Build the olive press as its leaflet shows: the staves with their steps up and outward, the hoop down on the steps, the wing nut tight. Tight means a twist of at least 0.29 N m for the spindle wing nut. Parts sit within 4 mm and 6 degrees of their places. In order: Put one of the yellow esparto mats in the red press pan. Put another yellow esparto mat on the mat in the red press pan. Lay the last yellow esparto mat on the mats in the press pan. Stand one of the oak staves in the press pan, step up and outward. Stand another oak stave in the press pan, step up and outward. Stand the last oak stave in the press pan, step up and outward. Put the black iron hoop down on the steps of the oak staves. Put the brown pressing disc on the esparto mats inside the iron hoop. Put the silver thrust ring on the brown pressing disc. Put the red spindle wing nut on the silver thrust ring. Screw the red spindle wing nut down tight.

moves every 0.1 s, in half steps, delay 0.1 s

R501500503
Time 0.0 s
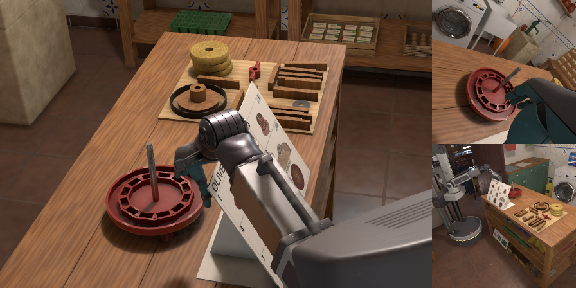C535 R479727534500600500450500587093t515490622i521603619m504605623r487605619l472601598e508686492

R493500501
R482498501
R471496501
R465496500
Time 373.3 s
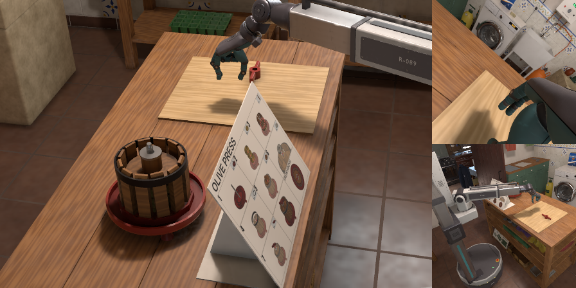C535 R505753697500600500403500525047t515517622i524578623m506579623r491531578l482532570e551702676

R550532612
R549532610500500500500
R547530607
R540526594
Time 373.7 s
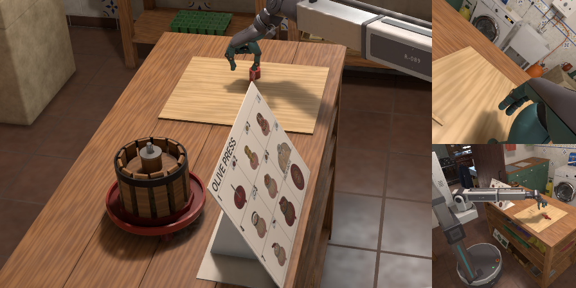C535 R516760721500600499403500525047t515517622i524578623m506579623r491531578l482532570e559708698

R533522578
R525516555
R515510535
R506504515
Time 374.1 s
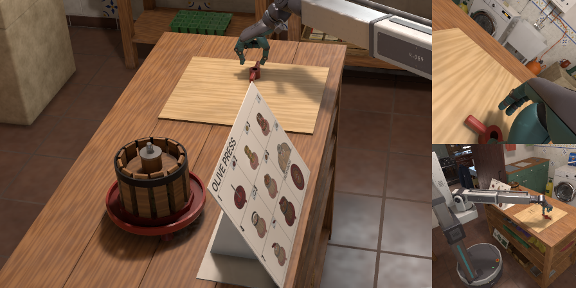C535 R522763734500600500403500525047t515517622i524578623m506579623r491531578l482532570e563712710

hold
R500500500
hold
R497500499
hold
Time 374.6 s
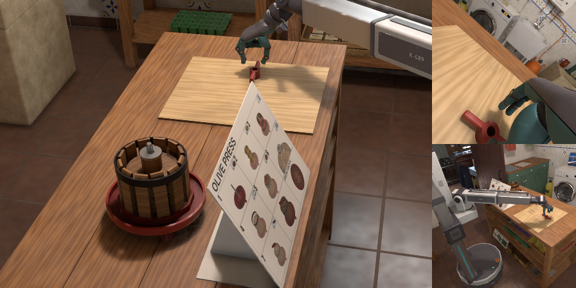C535 R522764735500600500403500525047t515517622i524578623m506579623r491531578l482532570e563712710

R496500497
R495500496
hold
hold
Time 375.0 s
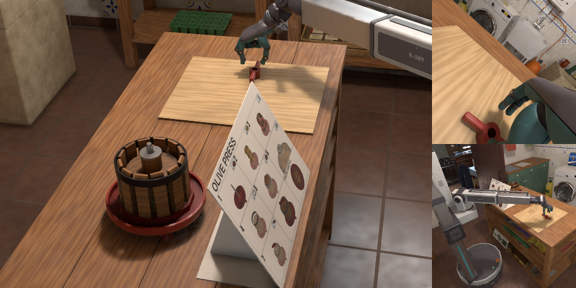C535 R522764734500600500403500525047t515517622i524578623m506579623r491531578l482532570e563712710

hold
R502514499500502500500
R504528500500506500500
R505532502
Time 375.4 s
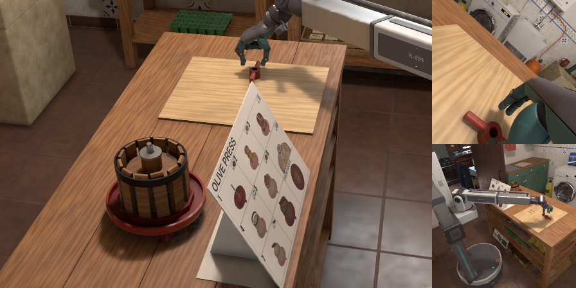C535 R522767734500600500404500527047t515517622i524578623m506579623r491531578l482532570e564714709

R503532501500504500500
R500530500
R497524499
R497514499
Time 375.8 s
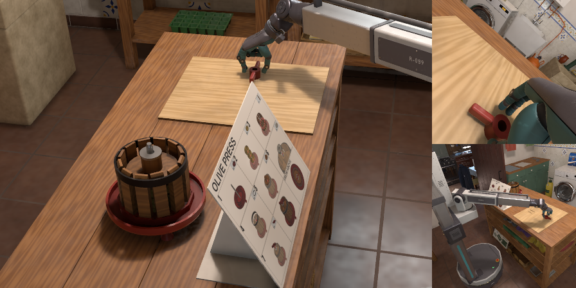C535 R523773734500600500404500528047t515517622i524578623m506579623r491531578l482532570e564720709

R499506498
hold
Rt500504500i500496500m500496500
Rt500505500i500495500m500495500
Rt500505500i500494500m500495500
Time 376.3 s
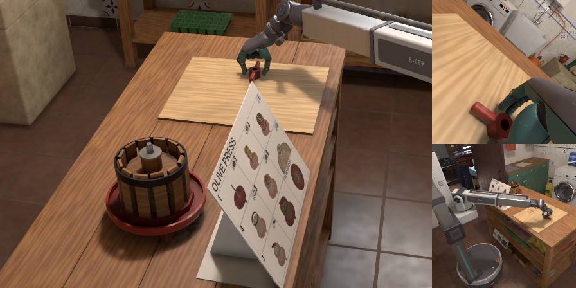C535 R523773734500600500404500528043t515518622i524576623m506577623r491531578l482532570e564720709

Rt500504500i500493500m500495500
Rt500503500i500493500m500495500
Rt500504500i500493500m500495500
Rt500504500i500493500m500495500
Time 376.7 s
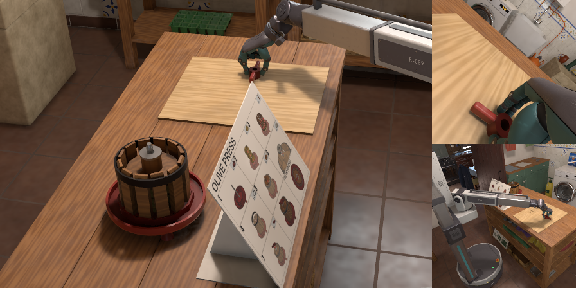C535 R523773734500600500404500528031t515523622i524568623m506570623r491531578l482532570e564720709

Rt500500499i500493499m500499500
Rt500505499i500496499m500497499
Rt501513496i499493498m500494497r500499496l501499498
Rt502521494i498491498m500491497l502499496
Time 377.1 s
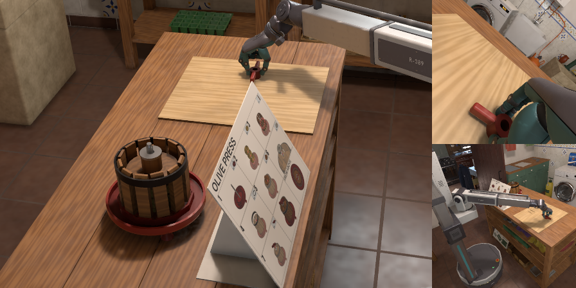C535 R523774734500600500404500528028t515523622i524564623m506568623r491531578l482532570e564720709

Rt502516496i499493499m500493498r500499496
Rr500499496l502500496
Rt501515496i499492498r500499496l501499496
R498500501r500499496l501499496
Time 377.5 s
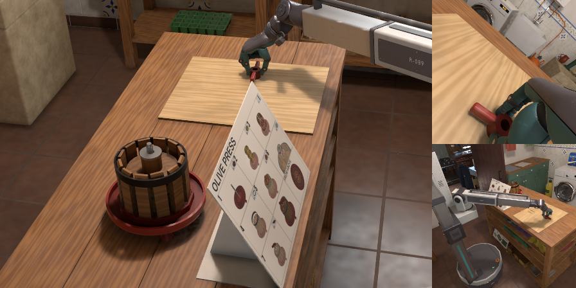C535 R523774734500600500404500528026t515525622i524564623m506568623r492530574l483531565e564720709

R499500503r500499496l501499496
Rr500499496l501500496
Rr500499496
Rr500499496l500500498
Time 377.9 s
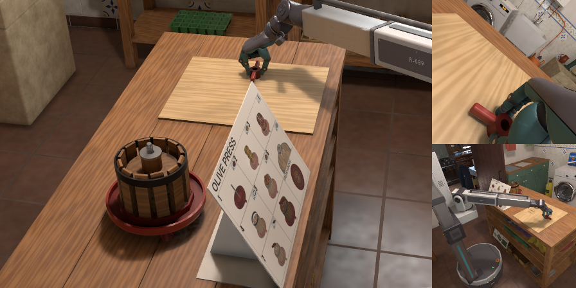C535 R523774734500600500404500528026t515525622i524564623m506568623r492528568l484530559e564720709

Rt502515496r500500496l500500498
R499496498
R498482496
R494466489t502516495m500492497r500500497
R486450471t502518494i498491498m500491497
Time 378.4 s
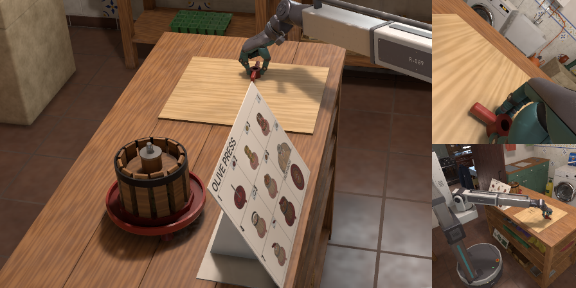C535 R523771734500600500404500528026t515525622i524564623m506568623r492528566l483530557e564718708

R476438447t502520493i498490497m500490496
R463438420500496500500t503521493i498489497r500501498
R452446399500492500500
R447456386500486500500
